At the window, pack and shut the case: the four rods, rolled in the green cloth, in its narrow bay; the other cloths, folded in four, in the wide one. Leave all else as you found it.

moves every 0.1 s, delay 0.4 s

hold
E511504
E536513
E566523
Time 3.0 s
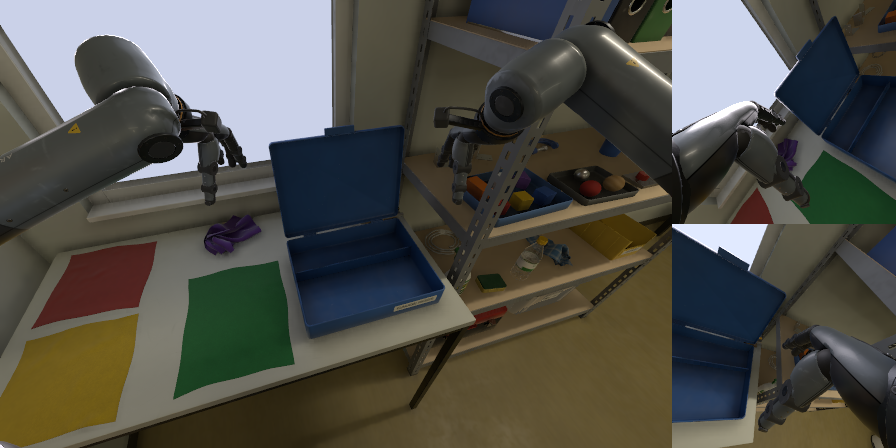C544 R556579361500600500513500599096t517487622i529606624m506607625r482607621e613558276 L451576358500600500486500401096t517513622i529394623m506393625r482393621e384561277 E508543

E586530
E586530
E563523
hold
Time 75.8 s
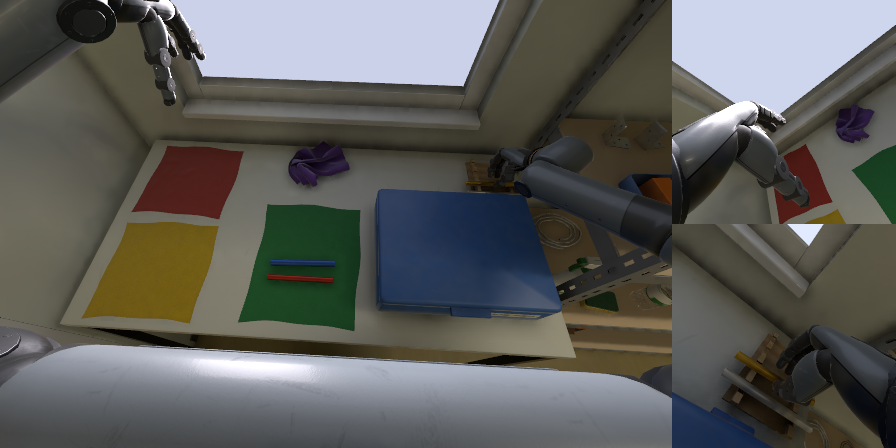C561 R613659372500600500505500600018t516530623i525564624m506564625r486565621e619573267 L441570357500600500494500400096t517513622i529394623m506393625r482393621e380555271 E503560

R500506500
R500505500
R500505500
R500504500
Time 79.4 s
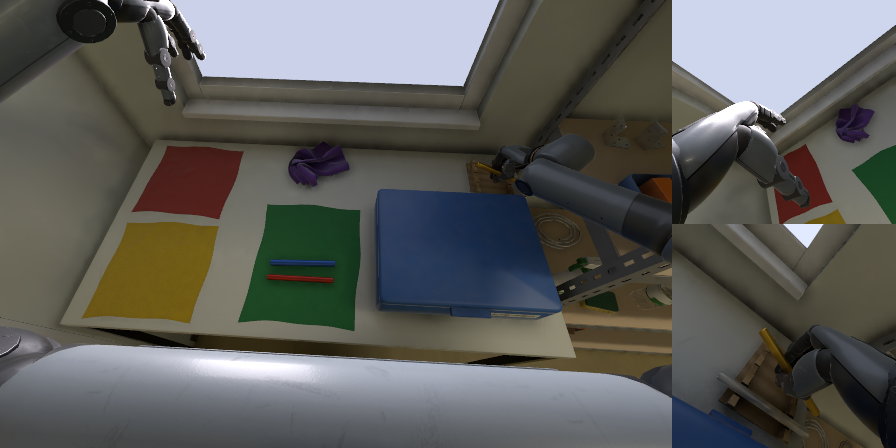C561 R613657373500600500505500600000t517541621i524553623m506553624r487555620e619572266 L441570357500600500494500400096t517513622i529394623m506393625r482393621e380555271 E503560

R496485499501500499500
R494475499
R491469499502501500500e508483494
R482466500t501503499i500498499
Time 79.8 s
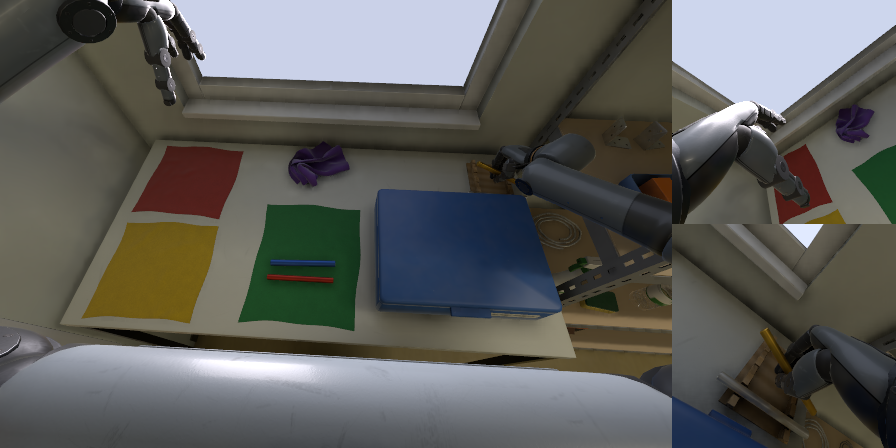C561 R613657372500600500505500600000t517540622i524553624m506553624r487556620e619572266 L441570357500600500494500400096t517513622i529394623m506393625r482393621e380555271 E503560

R472470498502500500500
R462480494t501505499i500497499m500499500
R457491489t501506498i500496499
R454496486t501507498
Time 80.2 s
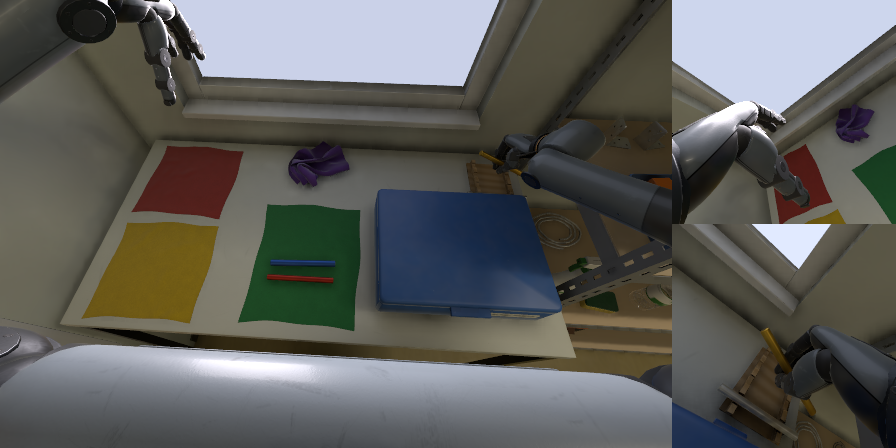C561 R609646373501600503506497600000t517540622i524553624m506553624r487556620e622568264 L441570357500600500494500400096t517513622i529394623m506393625r482393621e380555271 E503560

R455497483t501508497i500495498m500498499r500499500
R456498481501500500500t501510496i500494498
R456498481e497509501
R456499480i499494498m500498499e496509503
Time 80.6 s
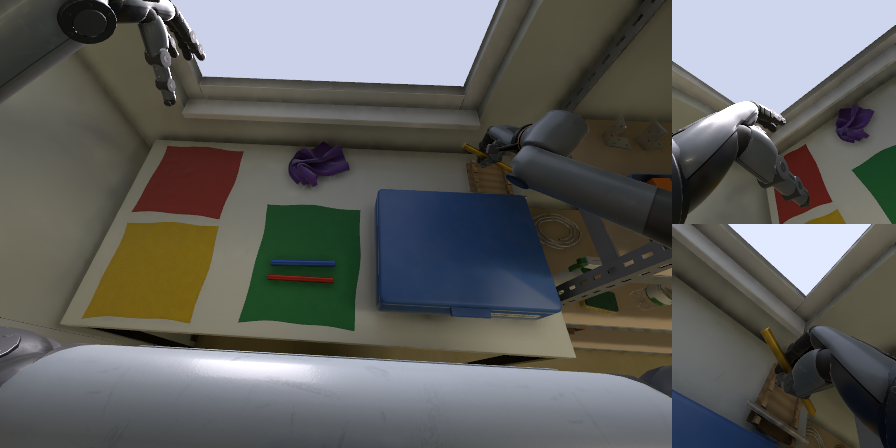C561 R593639370501600504506496600000t517541622i524553624m506552624r487556620e623566262 L441570357500600500494500400096t517513622i529394623m506393625r482393621e380555271 E503560

R456499480r500498499e495511504
R456500478e493513505
R457500478e492514506
R457500477i499493497m500498499r500499500
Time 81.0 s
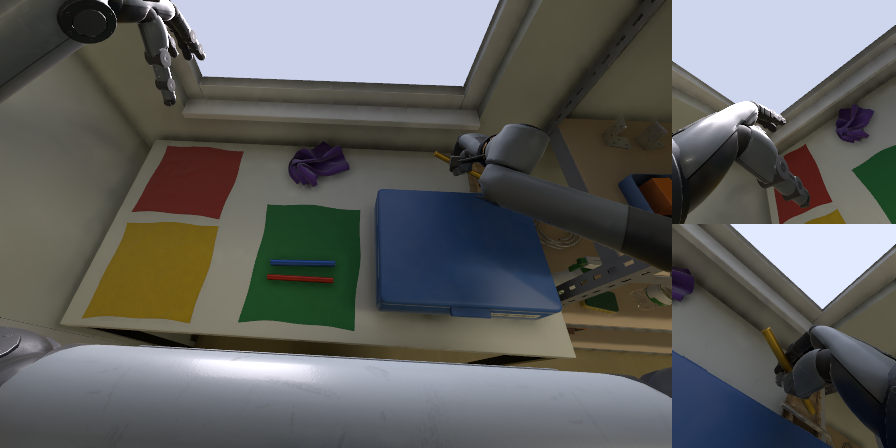C561 R573638362501600505506494600000t517542622i524553624m506552623r487556621e622570261 L441570357500600500494500400096t517513622i529394623m506393625r482393621e380555271 E503560

R458501476
R458501475
R459501475
R460502473r500498499e485517509
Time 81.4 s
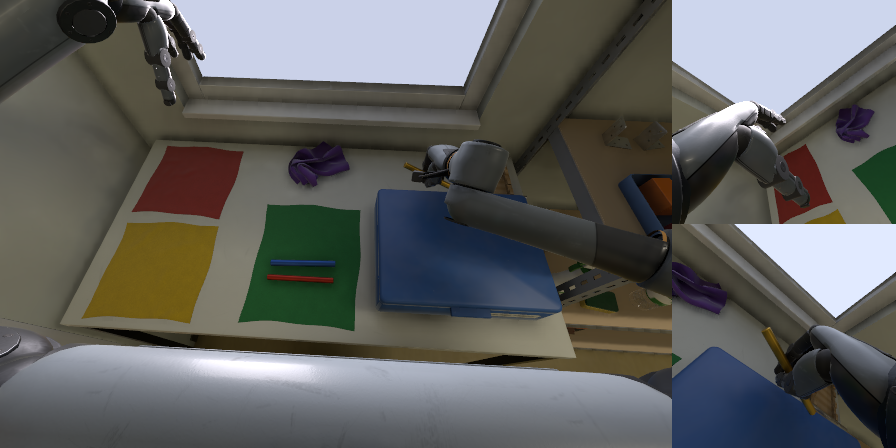C561 R555637352501600506506494600000t517542622i524552624m506551623r487556620e619575263 L441570357500600500494500400096t517513622i529394623m506393625r482393621e380555271 E503560

R461502471499499500500
R462502470
R463503470r500499500
R464504469499499500500t502508497i500495498
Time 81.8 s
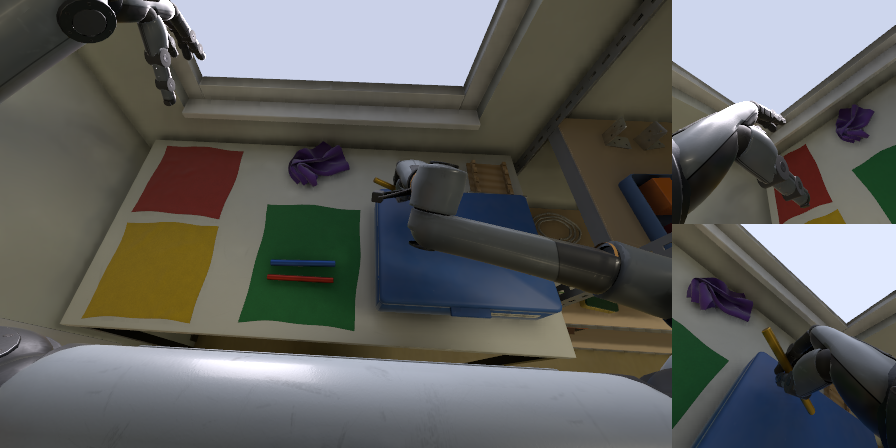C561 R537637342501600506506494600000t517542622i524552624m506551623r487556621e614584266 L441570357500600500494500400096t517513622i529394623m506393625r482393621e380555271 E503560

R464505468t501507498m500499500e477519506
R464505468499499500500t502508497e475518506
R464506469499499500500t502510496i499494497m500498499e472518505
R464507469499499500500e471519503
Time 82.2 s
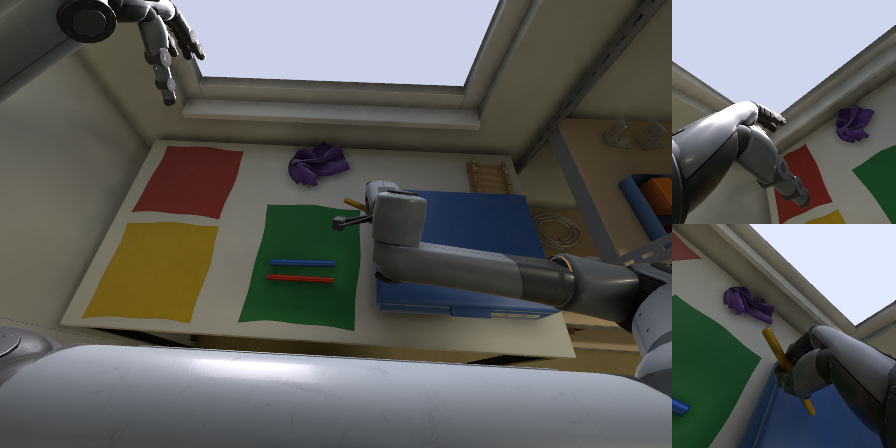C561 R520638329501600505505495600000t517542622i524552624m506551623r487556621e605592270 L441570357500600500494500400096t517513622i529394623m506393625r482393621e380555271 E503560

R465508468499499500500e469519502
R465509468498499500500e468518501
R465511470i499493498e467516499
R466516473e467514496
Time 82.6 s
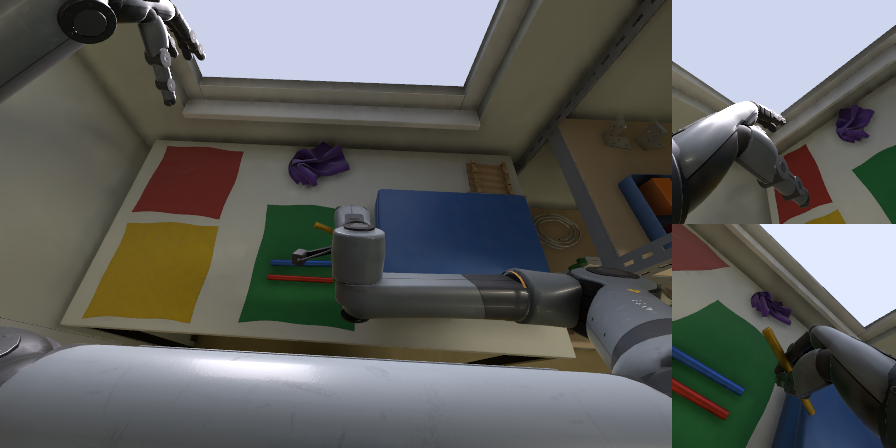C561 R505641315501600504504496600000t517542622i524552623m506551623r487556621e594601272 L441570357500600500494500400096t517513622i529394623m506393625r482393621e380555271 E503560

R468523476498500500500e470512494
R475528482e478510494
R483529487r500498499
R490524492499499501500
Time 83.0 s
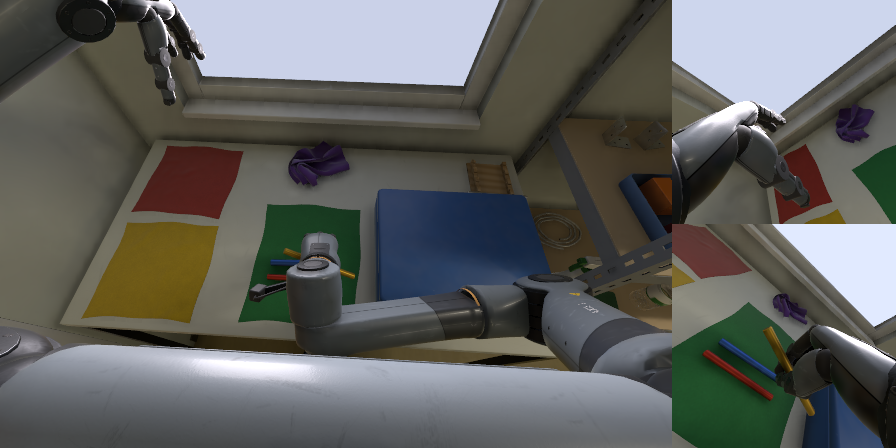C561 R491644303501600502503498600000t517542622i524553623m506551623r487555621e580608272 L441570357500600500494500400096t517513622i529394623m506393625r482393621e380555271 E503560

R494516496
R497509497r500499500
Rt501508498i500495498
R500500500t501505498i500496498m500499500
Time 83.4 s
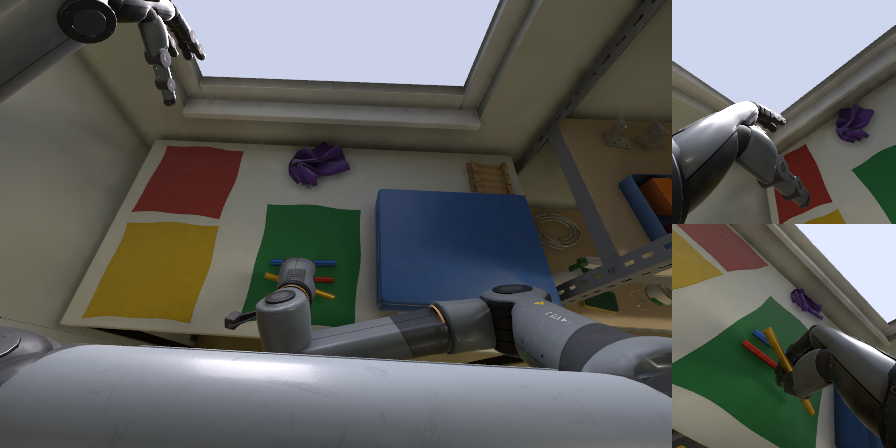C561 R480657295501600501503499600000t517542622i524552624m506551623r487555621e570613270 L441570357500600500494500400096t517513622i529394623m506393625r482393621e380555271 E503560

hold
Rt501506498
hold
hold
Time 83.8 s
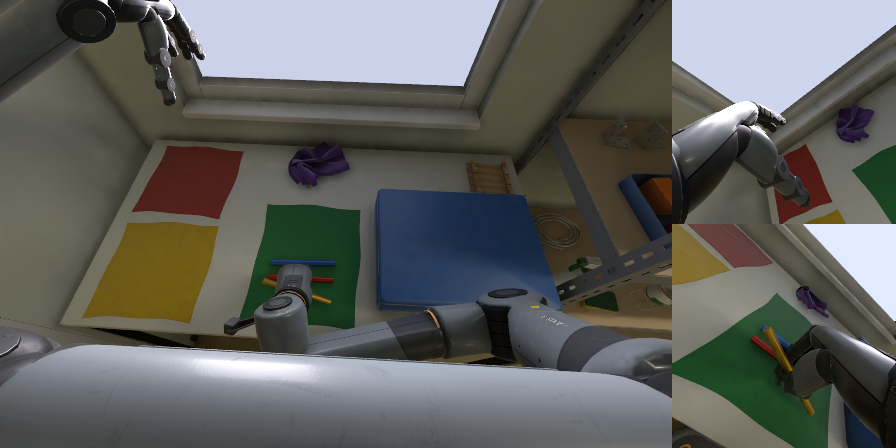C561 R478660294500600500502500600000t517542622i524552624m506551623r487555621e569614269 L441570357500600500494500400096t517513622i529394623m506393625r482393621e380555271 E503560

R500500500500499500500
R500501501500498500500
R501502501500497500500
R501502501500495500500
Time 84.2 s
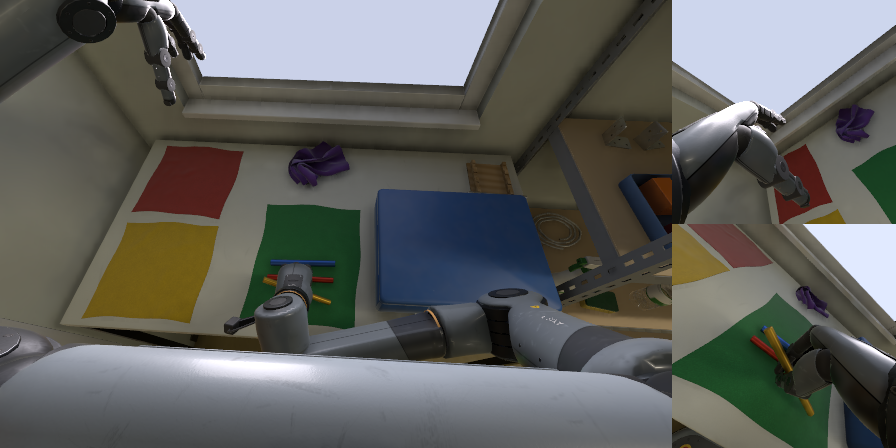C561 R478660294500600500502500600000t517542622i524552623m506551624r487555621e569614269 L441570357500600500494500400096t517513622i529394623m506393625r482393621e380555271 E503560

R500502501500494500500
R500503501500495500500
R500505501500496500500
R501506501500497500500
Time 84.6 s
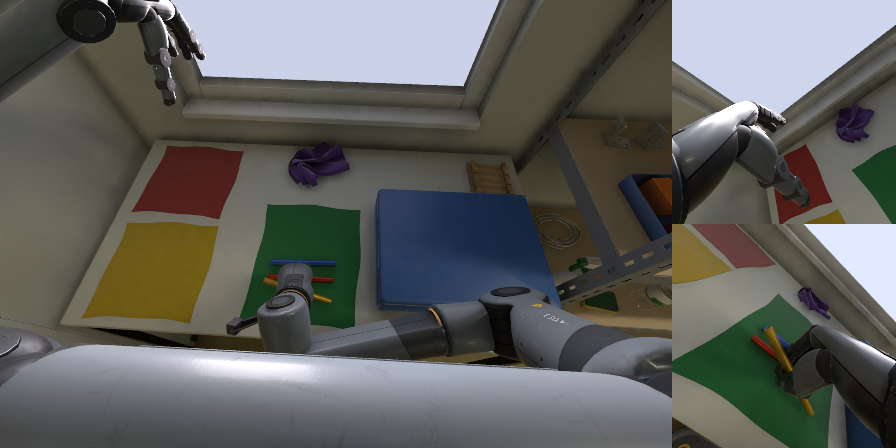C561 R479661294500600500498500600000t517542622i524552624m506551624r487555621e569613269 L441570357500600500494500400096t517513622i529394623m506393625r482393621e380555271 E503560

R500505501
R500505501
R500504500
R500503500
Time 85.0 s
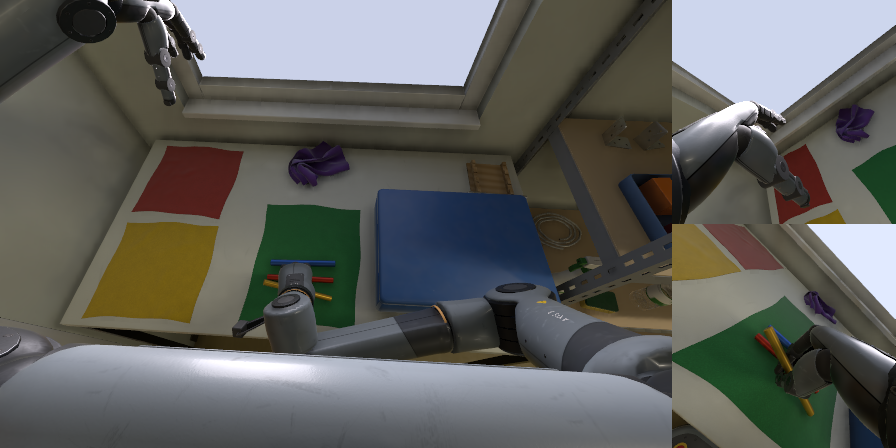C561 R478663295500600500491500600000t517542622i524552624m506551624r487555621e571612270 L441570357500600500494500400096t517513622i529394623m506393625r482393621e380555271 E503560

R500503500t501502500i500498500m500501500e500498503
hold
Rm500499500
Rt501503499i500496499
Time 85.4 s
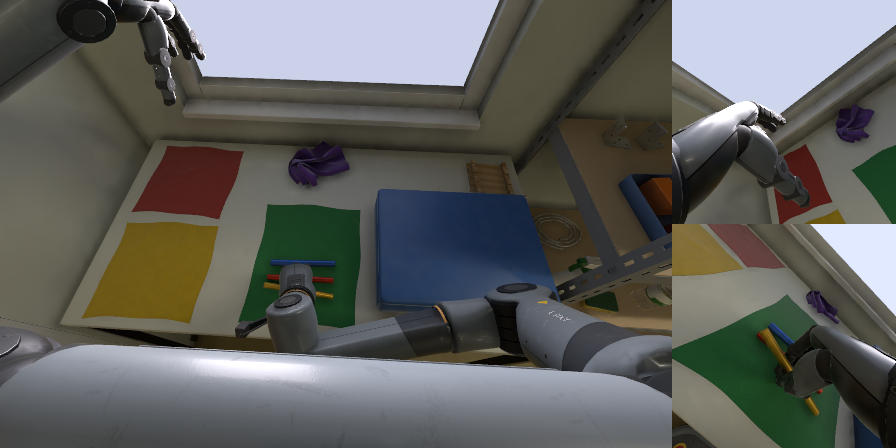C561 R479665295500600500490500600000t517542622i524552624m506551624r487555621e572612270 L441570357500600500494500400096t517513622i529394623m506393625r482393621e380555271 E503560

hold
Rt501504499
Rt500502500i500498500
Rt500501500i500501500m500501500
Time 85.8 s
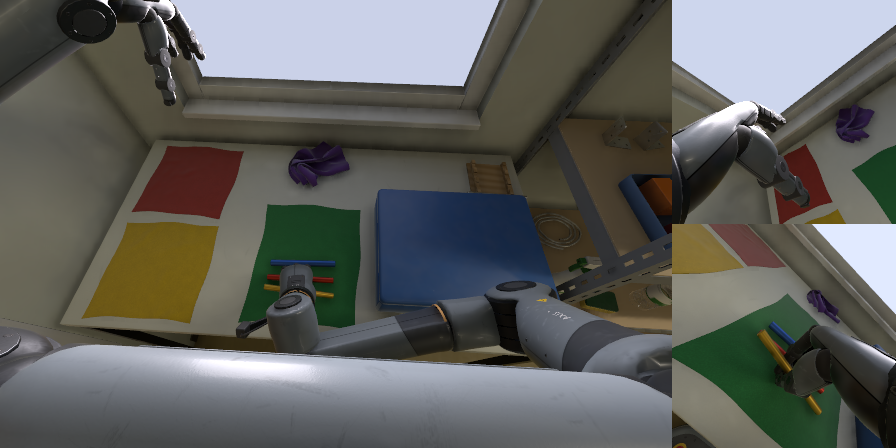C561 R478665295500600500491500600000t517541623i524553624m506551624r487555621e572612271 L441570357500600500494500400096t517513622i529394623m506393625r482393621e380555271 E503560

Rt500499500i500501500r500501500
Rt500499500i500502500m500502500r500502500
Rt500497500i500503500m500503500r500503500
Rt500497500i500503500m500504500r500504500
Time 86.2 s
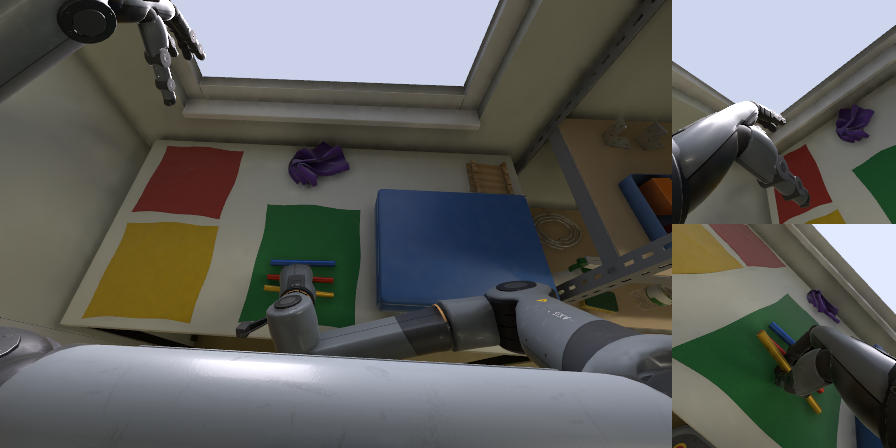C561 R478665295500600500491500600000t517540623i524553625m506551624r487555621e572612271 L441570357500600500494500400096t517513622i529394623m506393625r482393621e380555271 E503560

Rt500489500i501509500m500511501r499508500
Rt500489500i501509500m500511500r499508500
Rm500509500
Rt500496500
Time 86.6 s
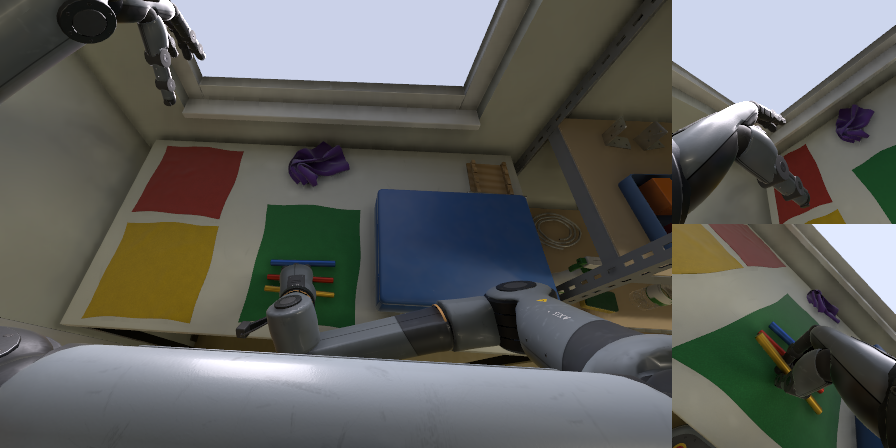C561 R479665295500600500491500600000t517539623i524555625m506553624r487556621e572612271 L441570357500600500494500400096t517513622i529394623m506393625r482393621e380555271 E503560

Rt500501500m500503500
Rt500501500m500501500
Rm500500501
hold
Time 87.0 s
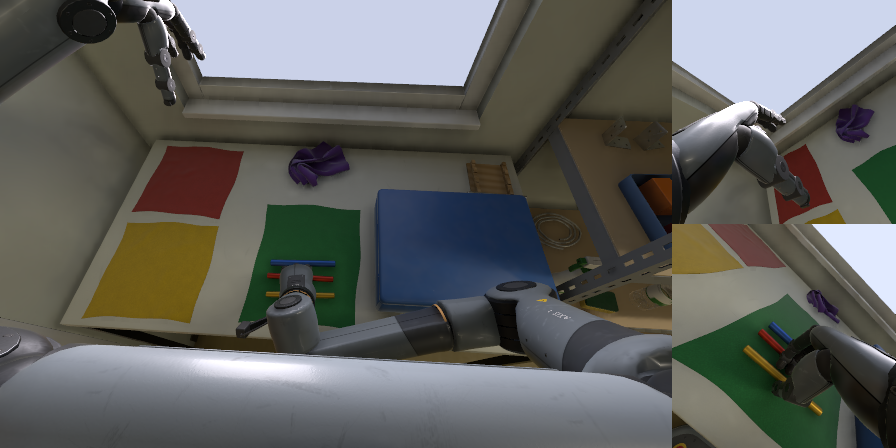C561 R478665295500600500491500600020t516528623i525564625m506565624r486565621e572612271 L441570357500600500494500400096t517513622i529394623m506393625r482393621e380555271 E503560

Rm500499500
Rm500499500
hold
hold
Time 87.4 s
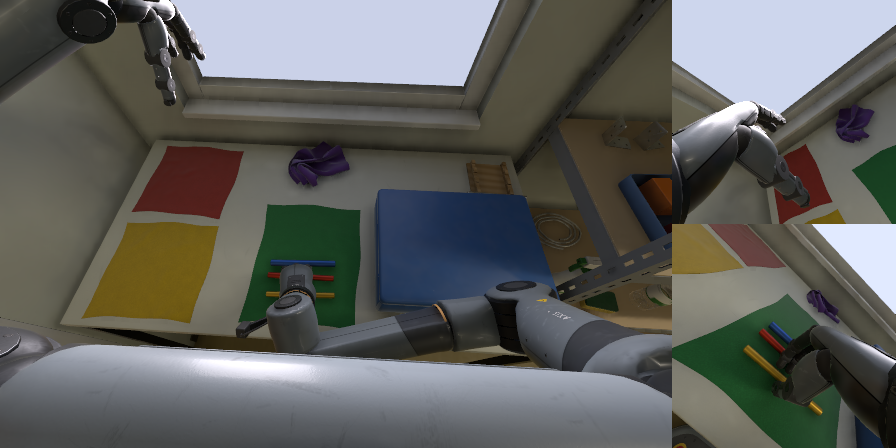C561 R478665295500600500491500600020t517528623i525565625m506566625r486565621e572612271 L441570357500600500494500400096t517513622i529394623m506393625r482393621e380555271 E503560

hold
hold
R500500500500501500500
R501500500500502500500
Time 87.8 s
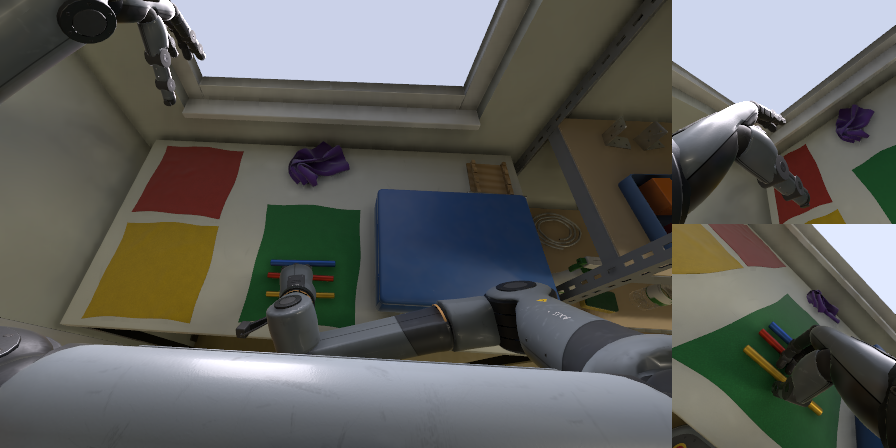C561 R478665295500600500491500600020t517528623i525565625m506565625r486565621e572612271 L441570357500600500494500400096t517513622i529394623m506393625r482393621e380555271 E503560

R501499500500504500500
R501499500500505500500
R501499501500506500500
R502499503500506500500
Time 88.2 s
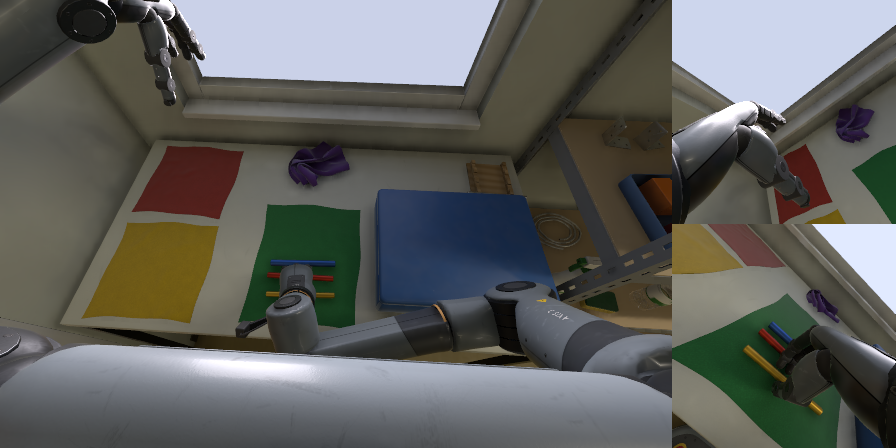C561 R478665295500600500491500600020t517528623i525565625m506565625r486565621e571612271 L441570357500600500494500400096t517513622i529394623m506393625r482393621e380555271 E503560

R501500504500506500500
R501500506500505500500
R501500507500504500500
R502500508500503500500
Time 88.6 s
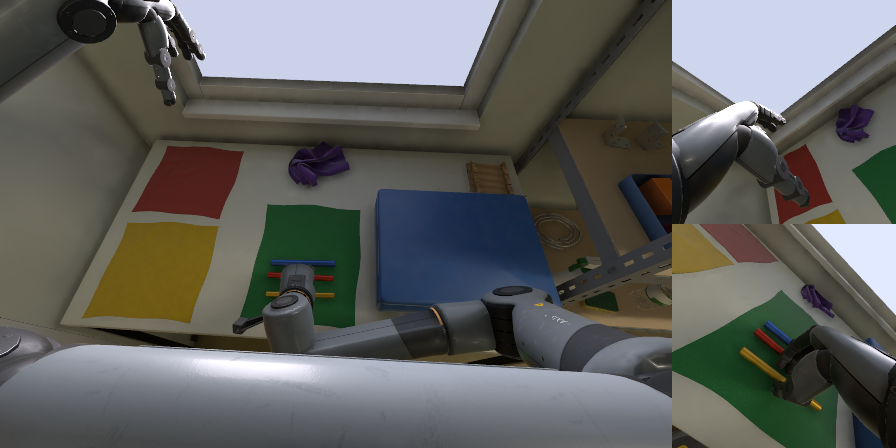C561 R479665296500600500499500600020t517528623i525565625m506565625r486565621e570613269 L441570357500600500494500400096t517513622i529394623m506393625r482393621e380555271 E503560

R501500507m500501500
R501501507
R500501505t500500501
R501501503
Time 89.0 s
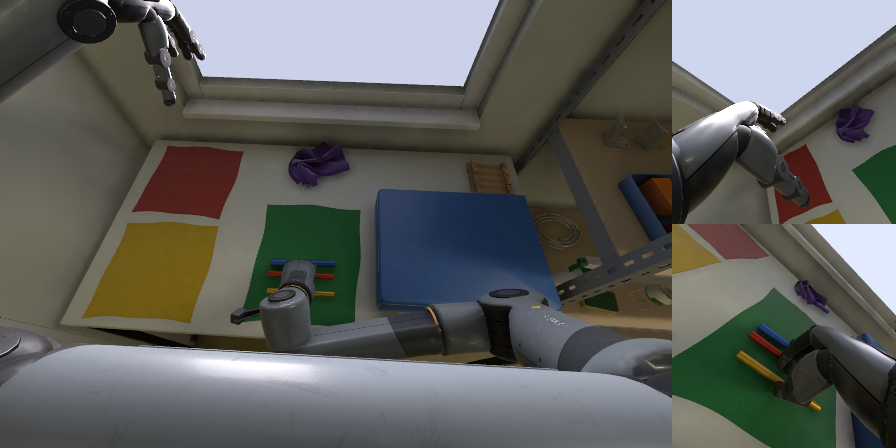C561 R479665298500600500506500600020t517528623i525565625m506564625r486565621e569614269 L441570357500600500494500400096t517513622i529394623m506393625r482393621e380555271 E503560

Rm500502500
R500501501t501501500
hold
hold
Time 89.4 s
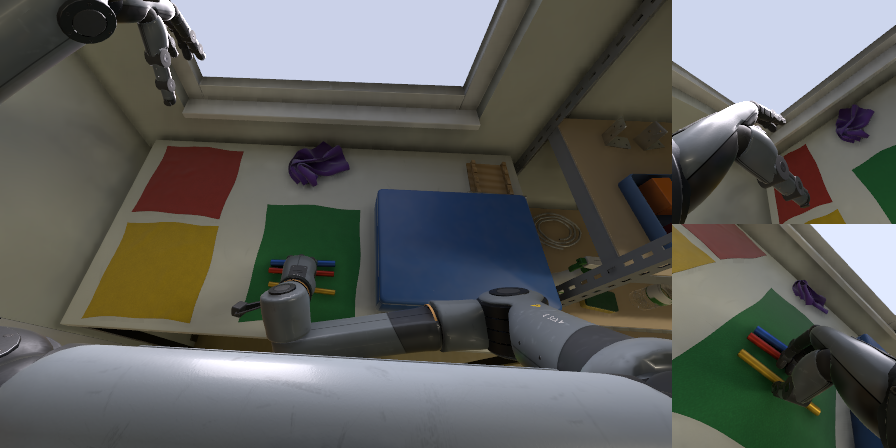C561 R480665301500600500507500600020t516528624i525565625m506564624r486565621e568613269 L441570357500600500494500400096t517513622i529394623m506393625r482393621e380555271 E503560

Rm500502501
R500497499t500501500i500499500m500499501r500498500
R500490499
R501480499m500498500e501497505
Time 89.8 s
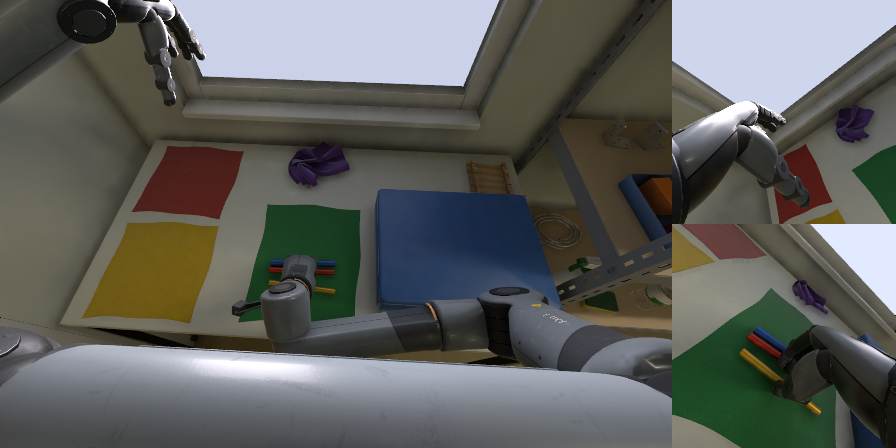C561 R480665301500600500507500600020t517529624i525565625m506565624r486565621e568613269 L441570357500600500494500400096t517513622i529394623m506393625r482393621e380555271 E503560

R502470501501501500500e502496507
R508465507502501500500e506495507
R517465516503500500500e514492509
R526470523503500500500e523489509
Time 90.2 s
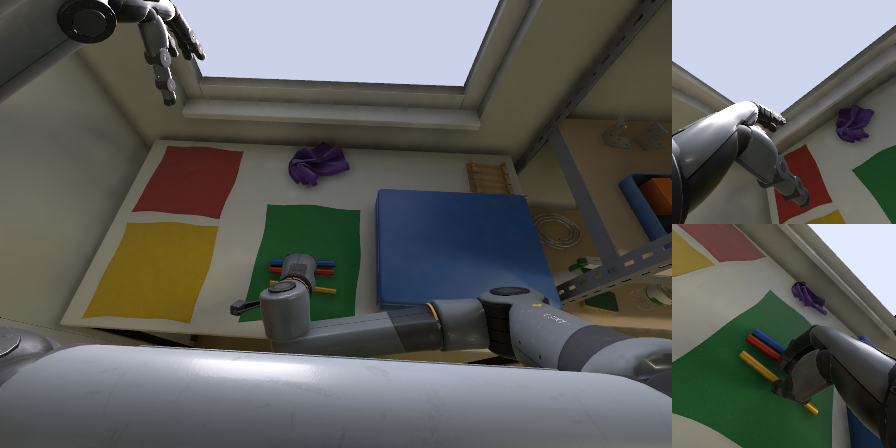C561 R480662300500600500507500600018t517529624i525564625m506564625r486564621e569613269 L441570357500600500494500400096t517513622i529394623m506393625r482393621e380555271 E503560

R533476527503500499500e528487506
R536482528e532485503
R539488527e535484500
R541491526e537483496
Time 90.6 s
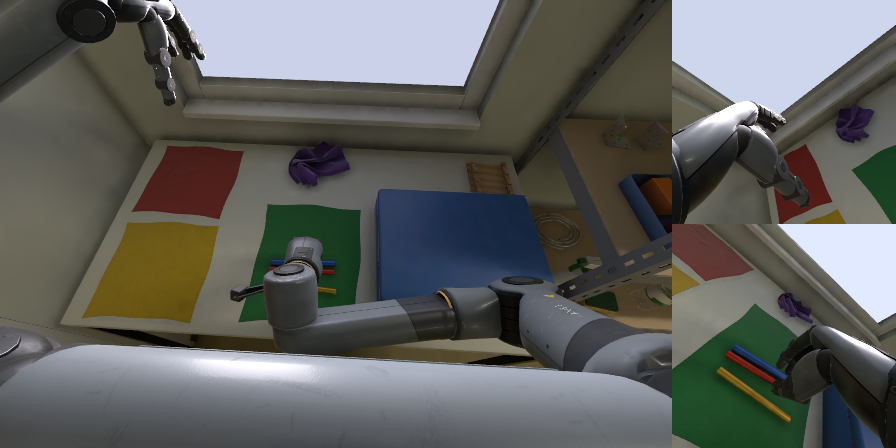C561 R485647305500600503508497600018t517530624i525564625m506564625r486564621e572611273 L441570357500600500494500400096t517513622i529394623m506393625r482393621e380555271 E503560

R542493525e537482493
R543494524499501500500e535480492
R543494523e534479490
R543495523499500500500e532478488
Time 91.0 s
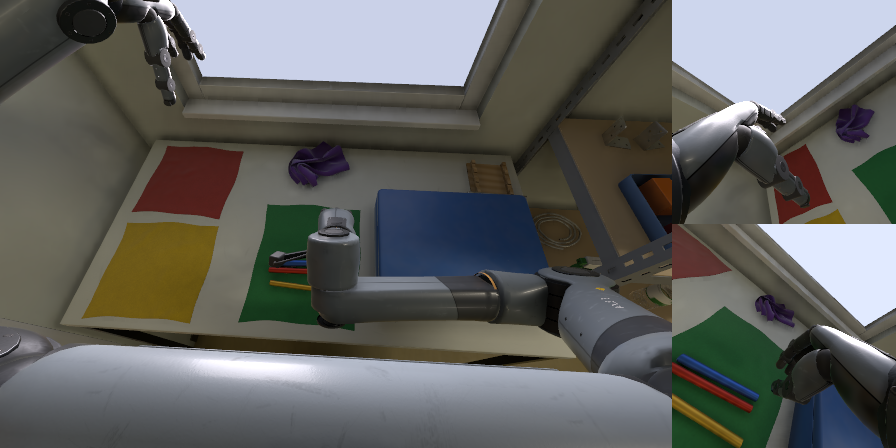C561 R501641317501600505508495600018t517530624i525564625m506564625r486564621e586604274 L441570357500600500494500400096t517513622i529394623m506393625r482393621e380555271 E503560

R544496522e531477487
R545496522499500500500e529476486
R545497521498500500500e526475486
R545497521e523474486
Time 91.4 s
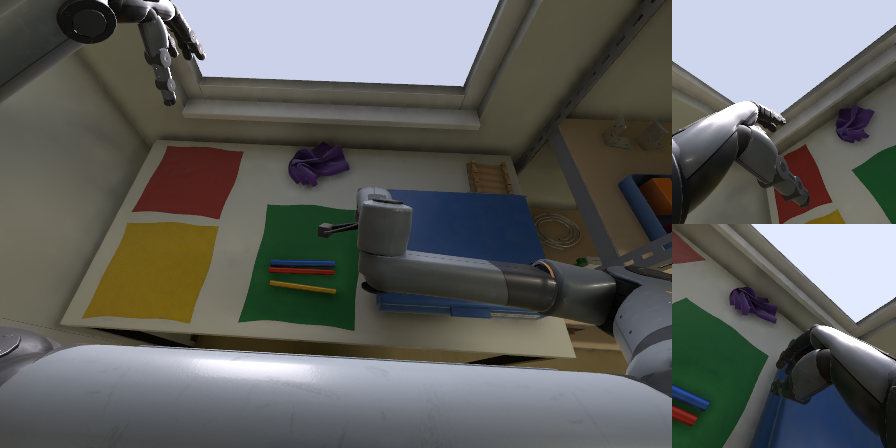C561 R517638326501600504508496600018t517530624i525564625m506564625r486564621e601596270 L441570357500600500494500400096t517513622i529394623m506393625r482393621e380555271 E503560

R546498521499500500500e520475487
R546499520498500500500e517476488
R546500519e515477488
R546500519498500500500e512477491
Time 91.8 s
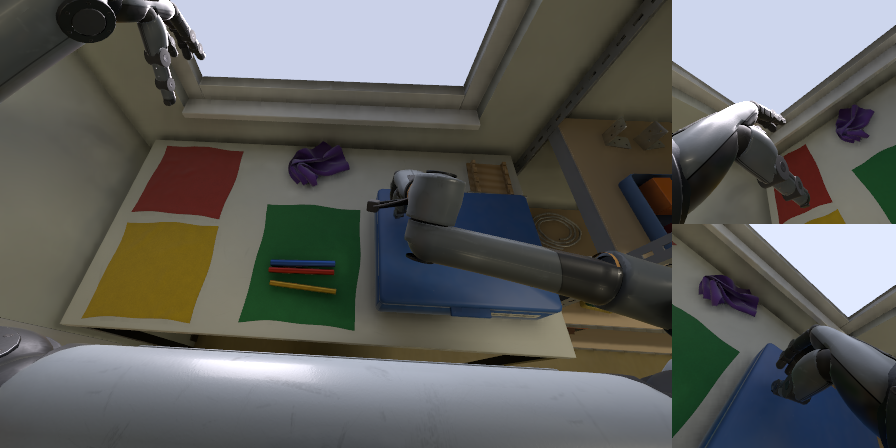C561 R539637337500600501508499600018t517530624i525564625m506564625r486564621e614585264 L441570357500600500494500400096t517513622i529394623m506393625r482393621e380555271 E503560

R547500518497500500500
R547499517497501500500
R547500517497501501500
R546501516496500501500
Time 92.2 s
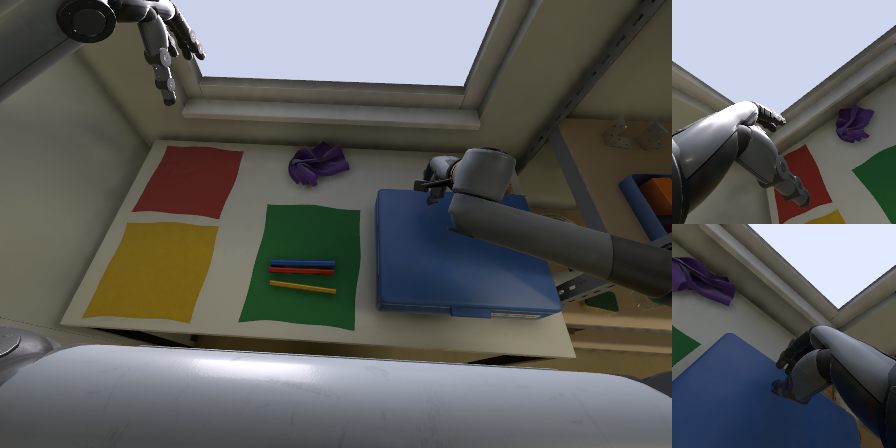C561 R559637345500600499508501600018t517530624i525564625m506564625r486564621e621575259 L441570357500600500494500400096t517513622i529394623m506393625r482393621e380555271 E503560

R546500516496500500500
R547501517496500500500
R547503517495500500500
R544508517494500500500
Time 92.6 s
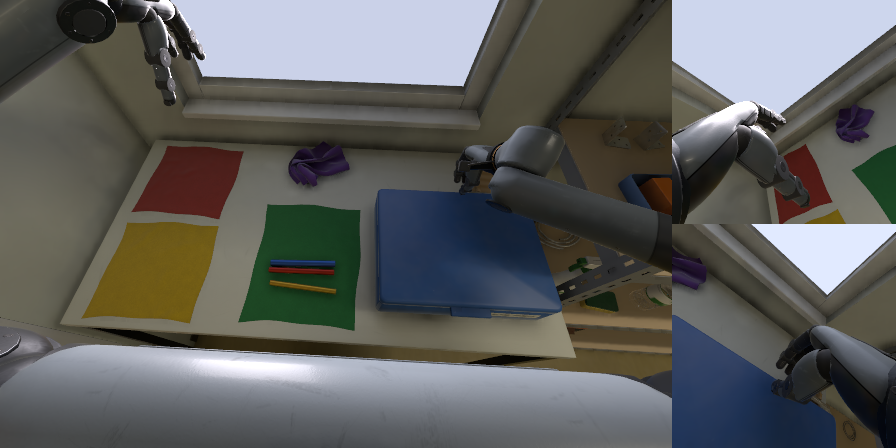C561 R579637352499600493508507599018t517530624i525564625m506564625r486564621e625566256 L441570357500600500494500400096t517513622i529394623m506393625r482393621e380555271 E503560

R539516517493500500500
R531525514493501500500
R521531510495501500500
R513530506496500500500e489513515
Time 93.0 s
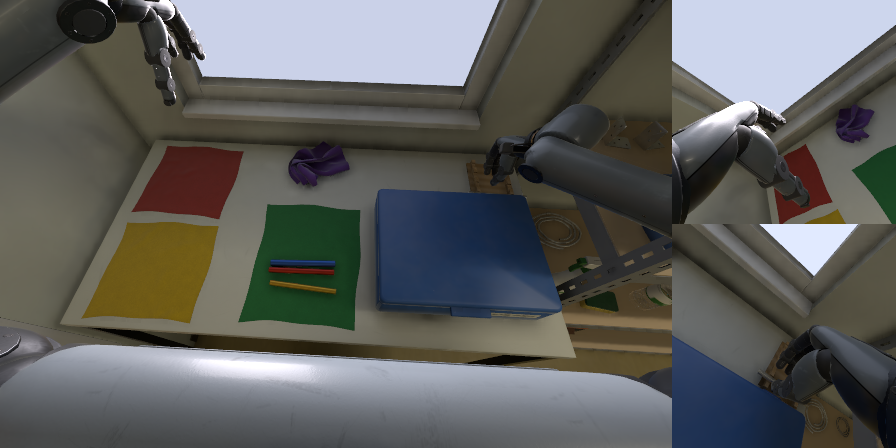C561 R600638359499599486508514599018t517530624i525564625m506564625r486564621e625562258 L441570357500600500494500400096t517513622i529394623m506393625r482393621e380555271 E503560

R508523504
R504513503499500499500
R501506500
hold
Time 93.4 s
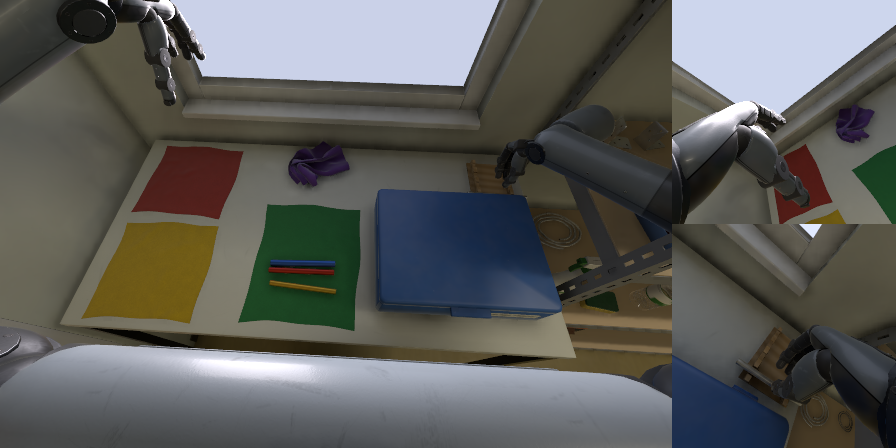C561 R611648364497597477508523597018t517530624i525564625m506564625r486564621e621568266 L441570357500600500494500400096t517513622i529394623m506393625r482393621e380555271 E503560

hold
R500501499
R500502499
R500503499
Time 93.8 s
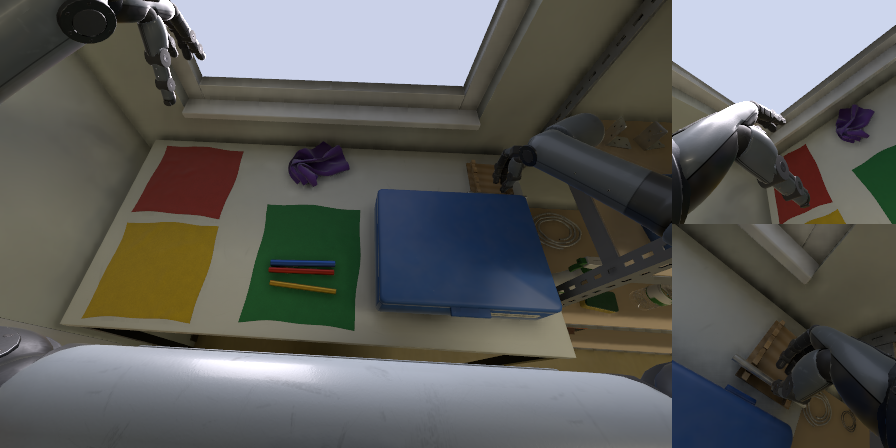C561 R613655365498597474508526596018t517530624i525564625m506564625r486564621e618571269 L441570357500600500494500400096t517513622i529394623m506393625r482393621e380555271 E503560

R500504498
R499505498
R499505498
R499505498
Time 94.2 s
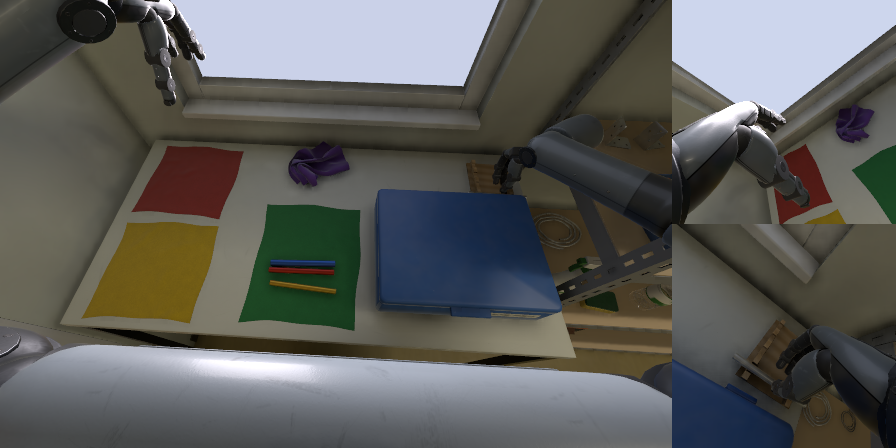C561 R613655365498597474508526596018t517530624i525564625m506564625r486564621e618571269 L441570357500600500494500400096t517513622i529394623m506393625r482393621e380555271 E503560

R500506498
R500506498
R500505498
R499505498
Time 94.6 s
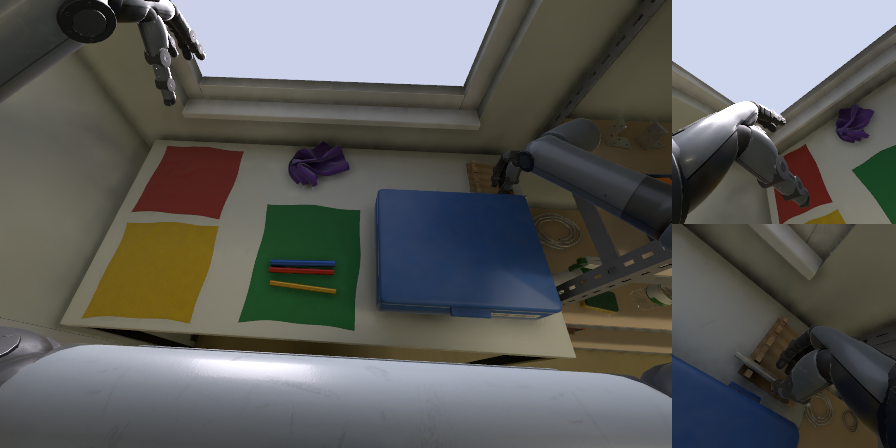C561 R613657364498597474508526596018t517530624i525564625m506564625r486564621e618572269 L441570357500600500494500400096t517513622i529394623m506393625r482393621e380555271 E503560

R500505499
R500506499
R500506498
R499506498
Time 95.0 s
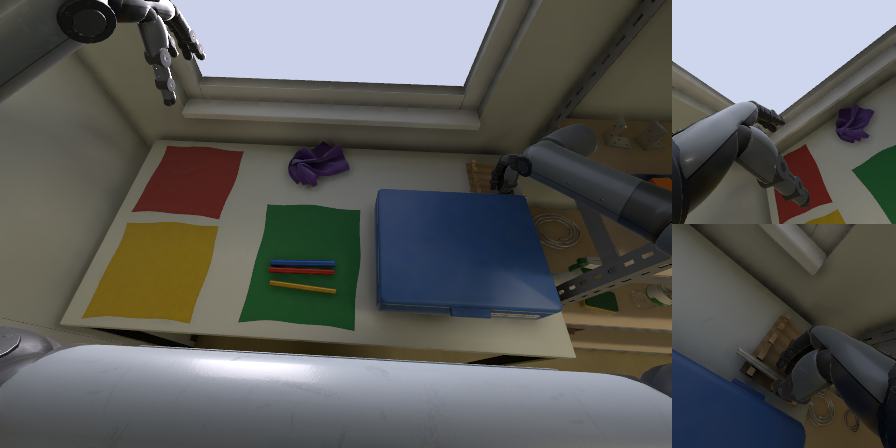C561 R612660363498597474508526596018t517530624i525564625m506564625r486564621e618573269 L441570357500600500494500400096t517513622i529394623m506393625r482393621e380555271 E503560

R500505498
R500504499
R500503499
hold
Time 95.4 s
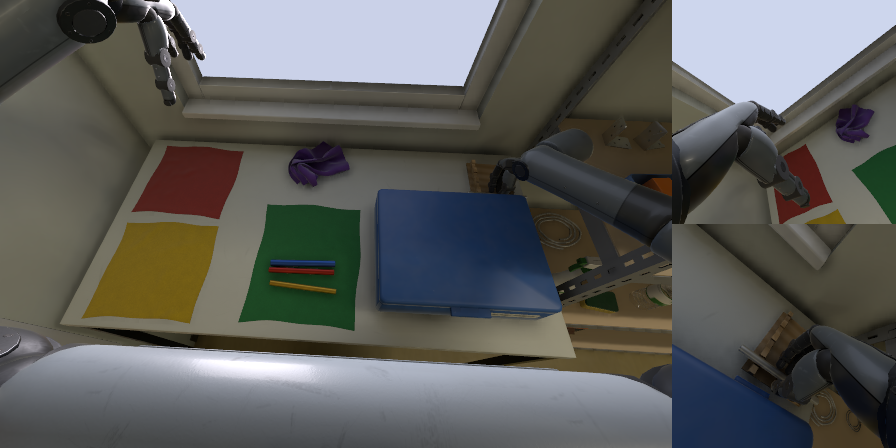C561 R612662363498597474508526596018t517530624i525564625m506564625r486564621e617574269 L441570357500600500494500400096t517513622i529394623m506393625r482393621e380555271 E503560

hold
hold
Rt499504500i500496500m500496500r500497500
Rt499506500i500495500m500495500r500496500
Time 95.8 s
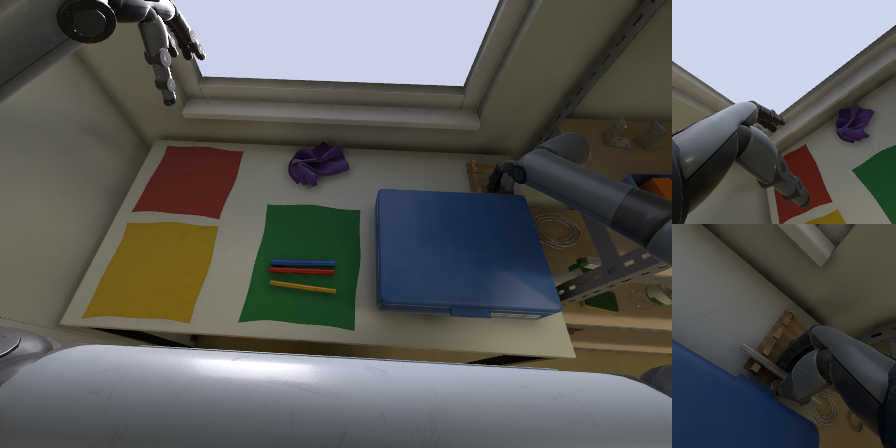C561 R612664362498597474508526596018t517530624i525564625m506564625r486564621e617575269 L441570357500600500494500400096t517513622i529394623m506393625r482393621e380555271 E503560

Rt500506500i499495500m500495500r500496500
Rt500506500i499494500m500494500r500496500
Rt500503499i500498499m500499499r501494500
Rt501507497i500497498m500498498
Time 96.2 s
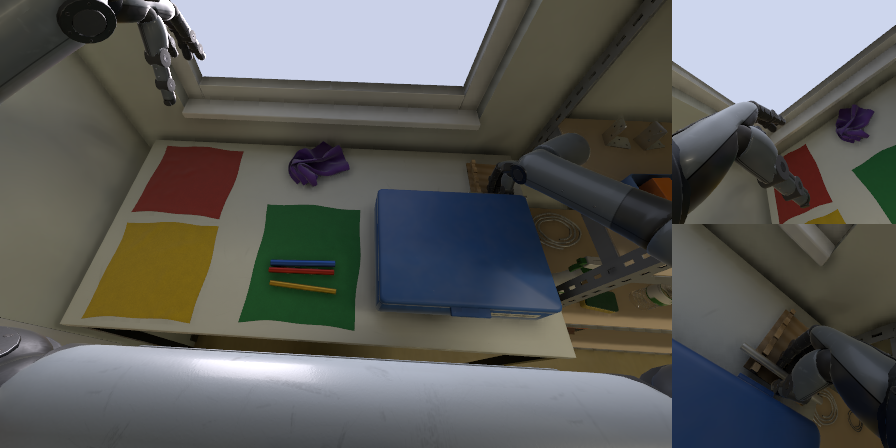C561 R612664362498597474508526596014t517531624i525562625m506562625r486562621e617575268 L441570357500600500494500400096t517513622i529394623m506393625r482393621e380555271 E503560

Rt502512496i500495498m500498498r500499500
Rt501514495i499493498m500497499r500499500
hold
Rt501512496r500498499
